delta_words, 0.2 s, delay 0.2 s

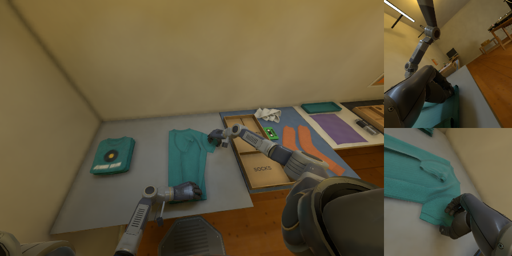R 146 724 487, -2 100 2, -81 -3 58, 35, tips 15 19 125, 21 69 125, 4 69 125, -12 69 121, -27 73 110. L 33 710 158, 65 76 8, -75 66 -10, 0, tips 13 -43 123, 21 -46 124, 4 -52 126, -12 -47 122, -28 -49 109. Base. Camera 740, 0 76 65, 100 0 0

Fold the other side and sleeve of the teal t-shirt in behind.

R left 5 down 3 away 3 tipaway 0 close 16t500509500i500492500m500492500r500494500l500493500 L right 0 tipaway 0t506471485i497516491m501511494r500499500l500499500 B500500500
